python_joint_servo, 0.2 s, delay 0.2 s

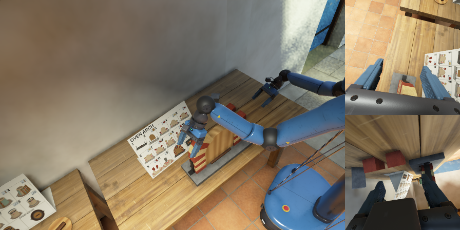R joints 12 4 80 56 -76 92, 516 -124 121, 34 75 -57, -91 41 -1, 78. L joints 25 34 96 -28 -106 -140, 558 546 391, 12 55 -83, 98 -21 0, 78. Torso joints 815. Base. Camera 175 886 1194, 52 -42 -74, -75 -64 -16
right.servo_j([0.202, 0.064, 1.394, 0.969, -1.328, 1.599])
right.gripper.move(0.078)
left.servo_j([0.429, 0.592, 1.672, -0.490, -1.845, -2.450])
left.gripper.move(0.078)
torso.move(0.815)
base.move(0.000, 0.000, 0.000)

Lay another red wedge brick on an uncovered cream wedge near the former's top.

right.servo_j([0.203, 0.051, 1.416, 0.968, -1.332, 1.603])
left.servo_j([0.435, 0.585, 1.694, -0.486, -1.853, -2.458])
base.move(0.042, -0.009, 0.138)
